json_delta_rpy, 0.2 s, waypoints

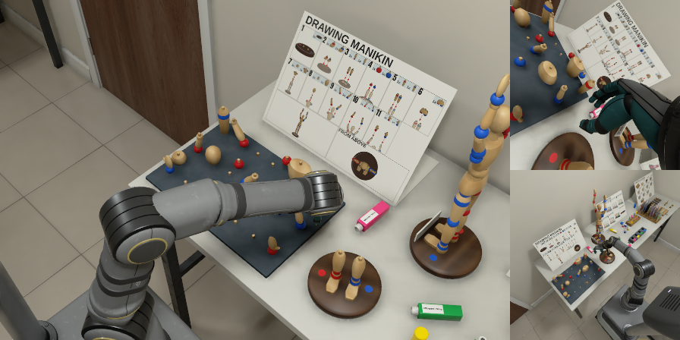R 489 -80 945, 0 0 -100, 91 42 0, 34, tips 12 16 104, 20 63 106, 5 63 105. Base. Camera -96 -493 1885, 46 47 -76, 71 -70 -1

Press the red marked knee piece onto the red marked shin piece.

{"arm": {"position": {"x": 9.2, "y": 62.6, "z": -10.2}, "rotation": {"roll": 0.0, "pitch": 0.0, "yaw": 1.1}, "thumb": {"thumb_x": 0.1, "thumb_y": -0.2, "thumb_z": 0.0}, "index": {"index_x": 0.0, "index_y": -0.1, "index_z": 0.0}, "middle": {"middle_x": 0.0, "middle_y": -1.0, "middle_z": -0.1}}, "base": {"forward": 0.2, "left": 0.0, "turn_left": 0.0}}
